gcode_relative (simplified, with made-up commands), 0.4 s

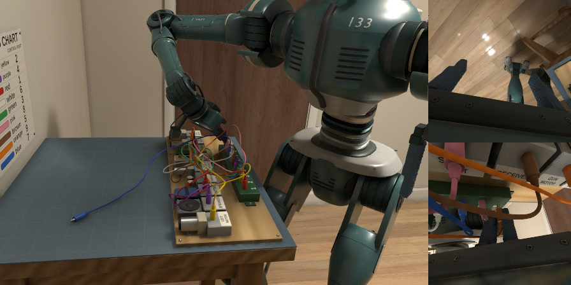R 130 -271 69, -69 10 -71, -13 -99 -1, 10. L 379 334 227, 0 0 -100, 0 -100 0, 110. Base. Camera 862 368 444, -68 -63 -37, -69 72 5

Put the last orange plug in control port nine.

T1 G91 G1 X-1.9 Y0.0 Z-11.4 A0.0 B0.0 C0.0 S0.2
